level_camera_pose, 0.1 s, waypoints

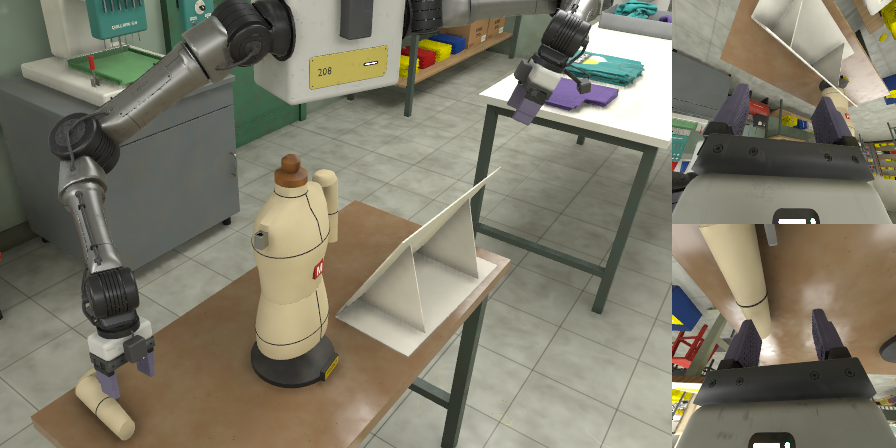R -344 805 762, 5 99 -15, 58 10 81, 64. L 408 458 1222, -34 94 2, -12 -2 -99, 78. Base. Camera 877, 2 53 85, 100 -3 0
R414701441505599485558510581064 L602614555466594502488498401078 B500500500

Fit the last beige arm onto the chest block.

R407702432512599489567500574064
